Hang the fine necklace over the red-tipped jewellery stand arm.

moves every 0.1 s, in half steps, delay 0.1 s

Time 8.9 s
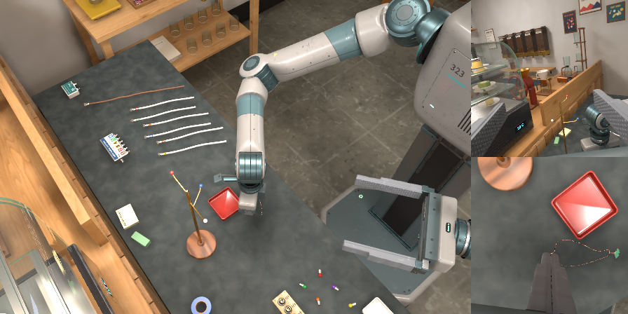C557 R505782385500600500514500599000e515719468 L550670331405507531531500595128e649740293

R490416574500486500500
R488414571500486500500
R484410565500486498500
R484410559502486498500
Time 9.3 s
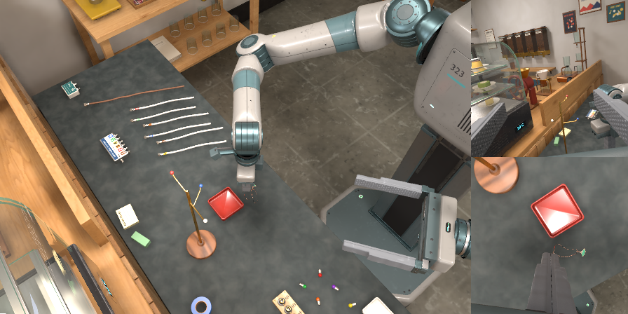C557 R503767398499600499505501600000e513711481 L550670331405507531531500595128e649740293

R483412549502484498500
R482412539502484500500e484438527
R478412529500484500500e483432519
R477414523500484500500e481426513
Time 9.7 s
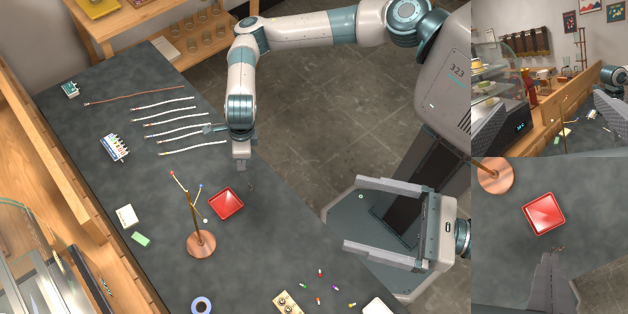C557 R499751406500600500495500600000e511701489 L550670331405507531531500595128e649740293

R475416515502484498500e482432505
R472418504502484500500e481440489
R466422494500484500500e481440483
R461426486500482500500e481444477
